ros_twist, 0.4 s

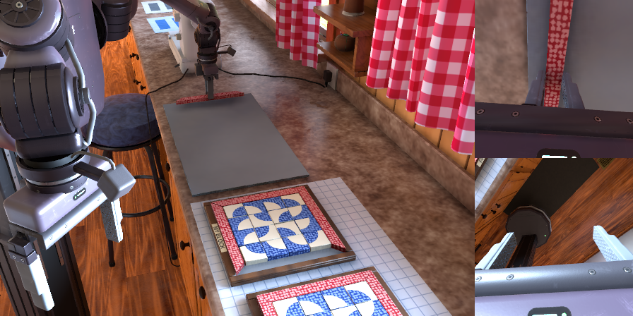R 468 -334 361, 0 0 -100, 0 -100 0, 110. L 24 743 49, 0 0 -100, 66 -75 0, 22. Base. Camera 826 -625 762, -39 76 -53, 90 44 -2

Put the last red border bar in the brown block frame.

right_twist: {linear: {x: 0.000, y: -0.001, z: 0.000}, angular: {x: 0.00, y: 0.00, z: 0.00}}
right_gripper: {position: 0.110}
left_twist: {linear: {x: 0.124, y: -0.144, z: 0.053}, angular: {x: 0.04, y: 0.03, z: 0.00}}
left_gripper: {position: 0.016}
cmd_vel: {linear: {x: 0.000, y: 0.000}, angular: {z: 0.000}}
